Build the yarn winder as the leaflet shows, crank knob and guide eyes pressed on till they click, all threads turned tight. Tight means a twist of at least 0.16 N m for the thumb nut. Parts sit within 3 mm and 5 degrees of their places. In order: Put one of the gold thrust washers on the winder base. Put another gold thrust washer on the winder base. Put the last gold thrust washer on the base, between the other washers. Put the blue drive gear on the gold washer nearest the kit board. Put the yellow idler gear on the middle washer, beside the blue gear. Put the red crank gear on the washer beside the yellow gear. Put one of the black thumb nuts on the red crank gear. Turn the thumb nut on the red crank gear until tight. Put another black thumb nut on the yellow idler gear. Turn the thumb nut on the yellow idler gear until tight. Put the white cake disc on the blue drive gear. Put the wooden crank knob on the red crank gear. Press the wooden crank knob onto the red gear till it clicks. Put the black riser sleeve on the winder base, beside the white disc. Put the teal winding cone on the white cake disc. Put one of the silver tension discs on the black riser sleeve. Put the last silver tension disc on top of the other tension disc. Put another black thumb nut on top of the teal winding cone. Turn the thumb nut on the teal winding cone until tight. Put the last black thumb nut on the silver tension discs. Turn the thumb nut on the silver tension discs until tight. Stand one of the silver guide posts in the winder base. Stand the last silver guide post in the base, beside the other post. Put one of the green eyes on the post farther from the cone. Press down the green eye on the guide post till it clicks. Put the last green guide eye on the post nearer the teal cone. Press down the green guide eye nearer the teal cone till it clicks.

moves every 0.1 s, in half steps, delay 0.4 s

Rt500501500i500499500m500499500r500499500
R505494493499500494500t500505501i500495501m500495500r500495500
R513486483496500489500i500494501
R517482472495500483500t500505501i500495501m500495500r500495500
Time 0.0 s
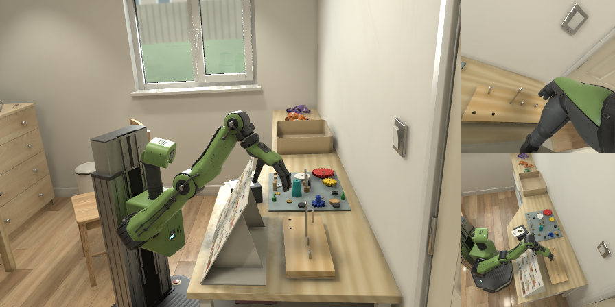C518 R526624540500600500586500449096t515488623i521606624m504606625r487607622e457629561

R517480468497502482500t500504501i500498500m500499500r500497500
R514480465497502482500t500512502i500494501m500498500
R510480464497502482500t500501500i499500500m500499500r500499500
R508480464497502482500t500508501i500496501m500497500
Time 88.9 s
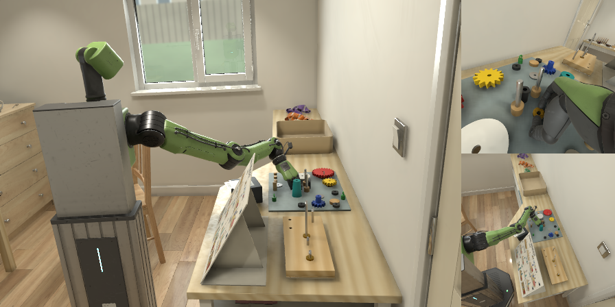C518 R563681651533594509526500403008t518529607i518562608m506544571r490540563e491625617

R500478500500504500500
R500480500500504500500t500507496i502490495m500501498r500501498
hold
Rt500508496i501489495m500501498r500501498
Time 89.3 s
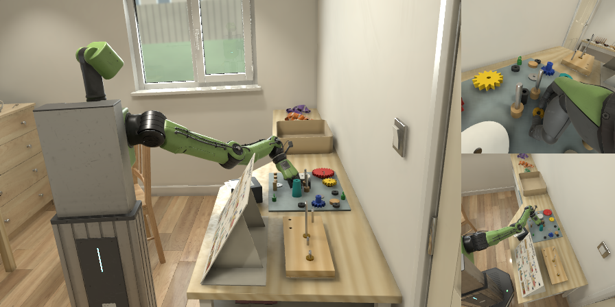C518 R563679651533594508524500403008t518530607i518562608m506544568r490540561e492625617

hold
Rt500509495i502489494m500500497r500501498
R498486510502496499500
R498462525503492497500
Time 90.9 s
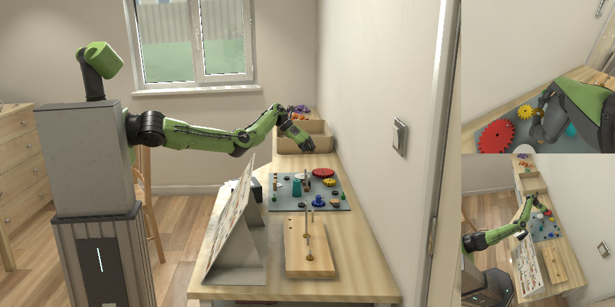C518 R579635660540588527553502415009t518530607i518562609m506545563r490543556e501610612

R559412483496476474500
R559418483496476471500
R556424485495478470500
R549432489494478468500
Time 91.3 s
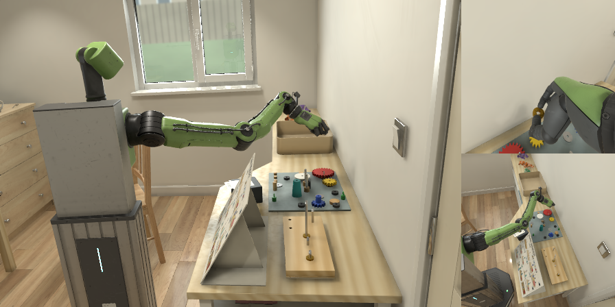C518 R591619658546583532564495424009t518530607i518562609m506545563r490543556e504604609

R542444493491480468500
R536456498491480468500
R531468505489478470500
R525480510488478471500
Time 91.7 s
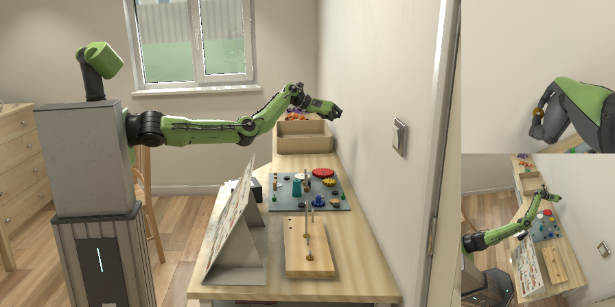C518 R603602655555574538573479435009t518530607i518562609m506545563r490543556e507598604

R520490514488476471500
R514504519488474474500
R508516525489472478500
R501528528487470482500
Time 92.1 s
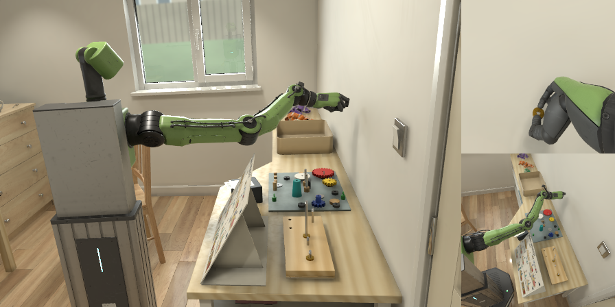C518 R611593655565563542575455451009t518530607i518562609m506545563r490543556e509595597

R495536531487468485500
R490544530485466489500
R483548529486464493500
R478552527486464496500
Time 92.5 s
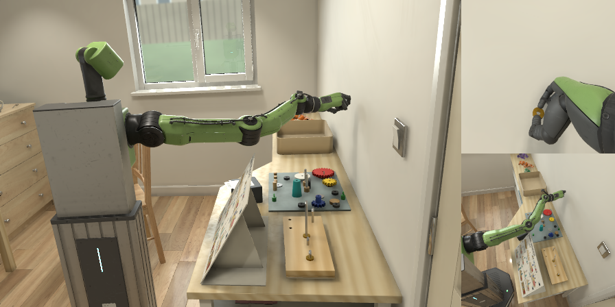C518 R613595659566557549574441468009t518530607i518562609m506545563r490543556e510594593

R474552525483464499500
R470554524484466500500
R467550521483466502500
R462552517483466505500
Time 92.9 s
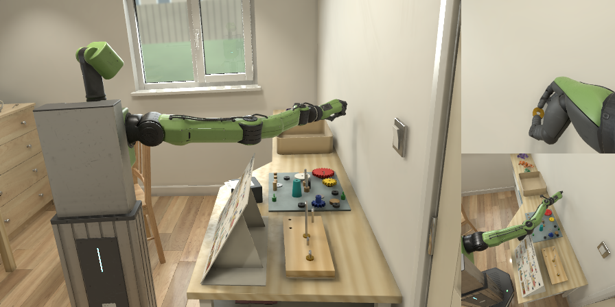C518 R610604666557558558575434493009t518530607i518562609m506545563r490543556e511593589

R459548514483466507500
R457548511481466509500
R454544508481466509500
R451544508480468510500
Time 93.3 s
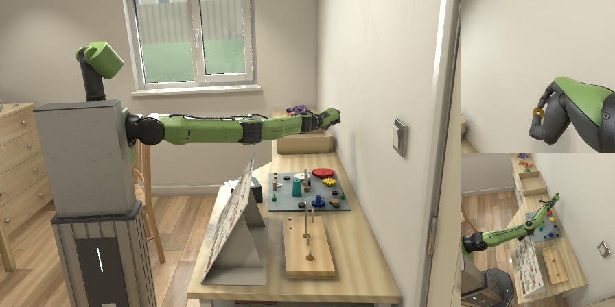C518 R604615671542565563573435519009t518530607i518562609m506545563r490543556e511593588

R450542507481468512500
R446542505481468512500
R445540501480470510500
R443536499478470511500
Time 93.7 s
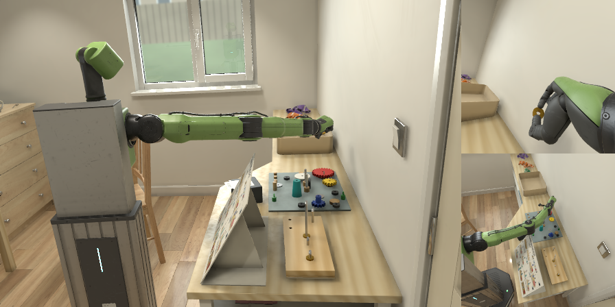C518 R593626673521577561569444546009t518530607i518562609m506545563r490543556e511589587

R441534496478470511500
R441536496478470514500
R438534496478470514500
R437534494478470514500
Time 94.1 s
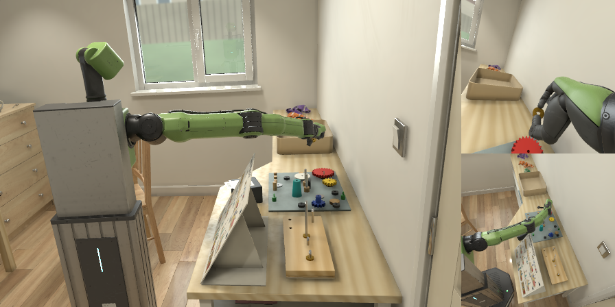C518 R582634673505585553561456565009t518530607i518562609m506545563r490543556e511587588

R437530492478472511500
R435530490476472513500
R435528490476474513500
R442524492481476512500
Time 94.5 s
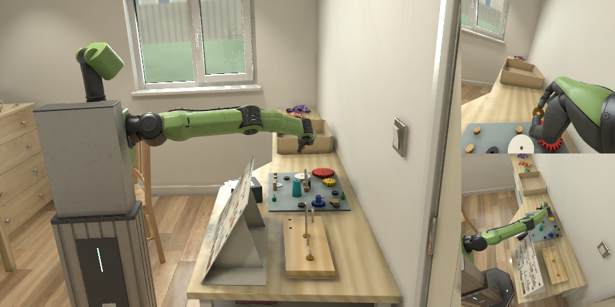C518 R569642672486591538549473583009t518530607i518562609m506545563r490543556e511584590

R452518491484478509500
R460516490487482509500
R472510493490488506500
R485506498
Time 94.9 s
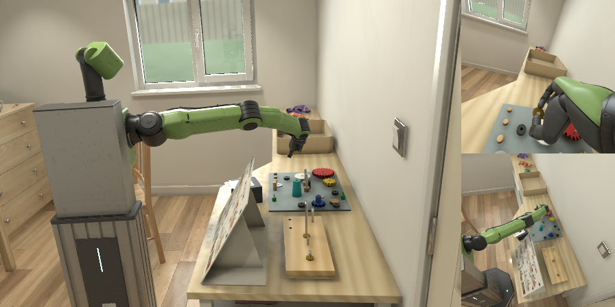C518 R555649669472594518532492594009t518530607i518562609m506545563r490543556e510579595

hold
hold
hold
hold
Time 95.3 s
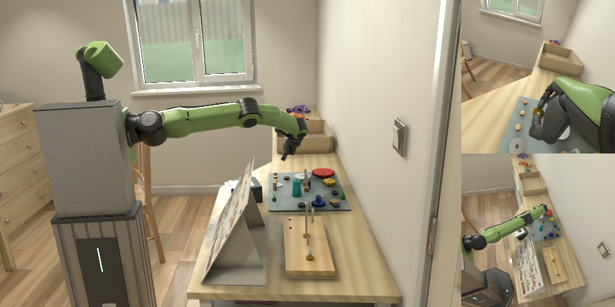C518 R549651667467594508524500597009t518530607i518562609m506545563r490543556e510579597

Rt499509495
B500500494
B500500484
B500500470
R502498496 B500500458
R503498494 B500500447
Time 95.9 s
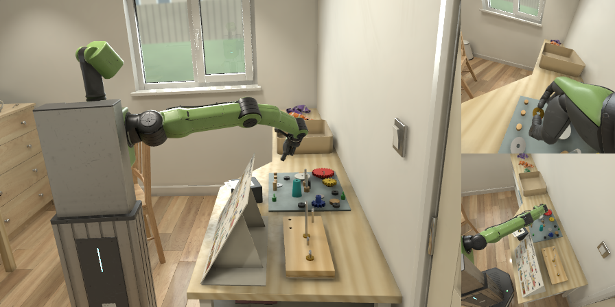C518 R548651667467594508524500597009t518530607i518562609m506545563r490543556e510578597

B500500439
R501500499 B500500431
B500500425
B500500420
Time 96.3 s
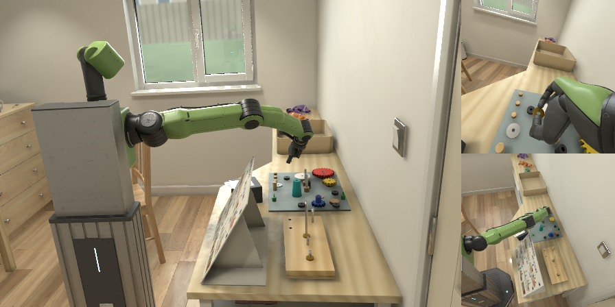C518 R556651655467594511530500595009t517530607i518562609m506545563r490543556e512578588

R499500497 B499500418
B499500417
B499500417
B500500420
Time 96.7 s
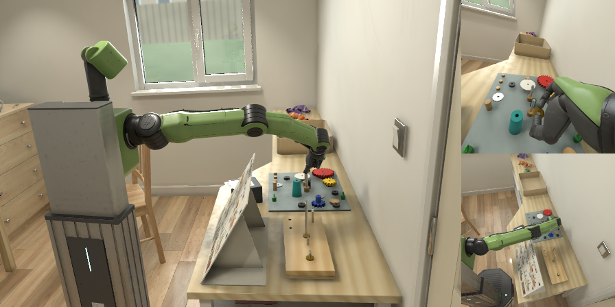C518 R571651621470594517548500588009t517530607i518562609m506545563r490543556e515579564

B500500427
B499500433
B499500442
R499498504 B499500451
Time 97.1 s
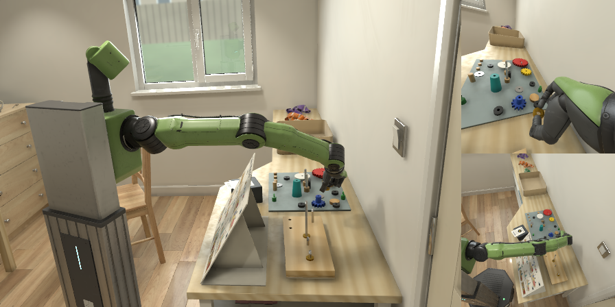C518 R579651570475594524569500572009t517530607i518562609m506545563r490543556e510579526

B500500462
B500500474
R502500504 B500500486
R502500506
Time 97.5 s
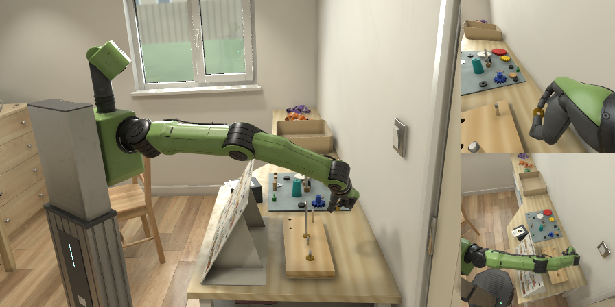C518 R578651537480594528580500560009t517530607i518562609m506545563r490543556e504579509

hold
hold
hold
hold
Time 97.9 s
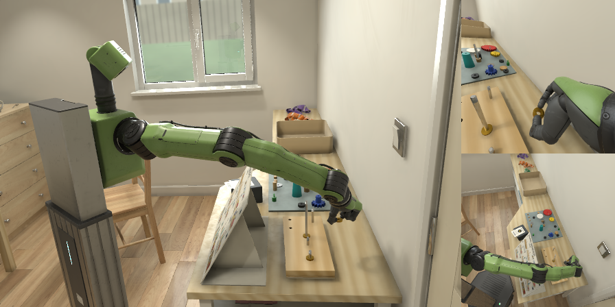C518 R576651522482594529585500553009t517530607i518562609m506545563r490543556e499579499

R500500500
R500504500
R500510500
R500510500e500512500
